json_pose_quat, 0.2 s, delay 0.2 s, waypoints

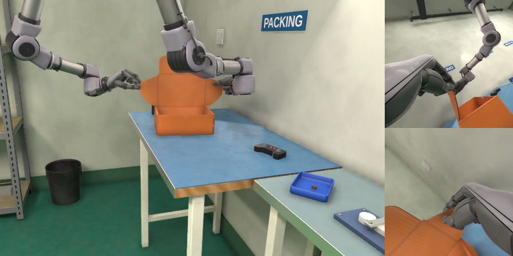R 565 -99 194, -1 98 -21, 100 1 0, 7, tips 15 34 124, 21 55 126, 5 57 126, -11 40 66, -27 38 60. L 306 122 178, 39 -84 -38, -17 34 -93, 0, tips 15 -44 124, 21 -53 126, 5 -51 125, -12 -42 60, -27 -39 55. Base. Camera -531 -857 377, 75 60 -28, 64 -77 4
{"right": {"position": [0.565, -0.099, 0.194], "rotation": [0.446, -0.547, -0.553, -0.443], "gripper": 0.007, "thumb": [0.015, 0.034, 0.124], "index": [0.021, 0.055, 0.126], "middle": [0.005, 0.057, 0.126], "ring": [-0.011, 0.040, 0.066], "little": [-0.027, 0.038, 0.060]}, "left": {"position": [0.306, 0.122, 0.178], "rotation": [0.118, -0.182, 0.810, -0.545], "gripper": 0.000, "thumb": [0.015, -0.044, 0.124], "index": [0.021, -0.053, 0.126], "middle": [0.005, -0.051, 0.125], "ring": [-0.012, -0.042, 0.060], "little": [-0.027, -0.039, 0.055]}, "base": [0.000, 0.000, 0.000]}

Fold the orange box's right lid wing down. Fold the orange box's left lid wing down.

{"right": {"position": [0.533, -0.102, 0.193], "rotation": [0.402, -0.599, -0.472, -0.507], "gripper": 0.000, "thumb": [0.017, 0.054, 0.118], "index": [0.020, 0.044, 0.121], "middle": [0.005, 0.045, 0.120], "ring": [-0.011, 0.040, 0.061], "little": [-0.027, 0.038, 0.056]}, "left": {"position": [0.305, 0.083, 0.179], "rotation": [0.128, -0.204, 0.815, -0.528], "thumb": [0.016, -0.059, 0.118], "index": [0.020, -0.045, 0.123], "middle": [0.005, -0.044, 0.122], "ring": [-0.012, -0.043, 0.058], "little": [-0.027, -0.040, 0.052]}}
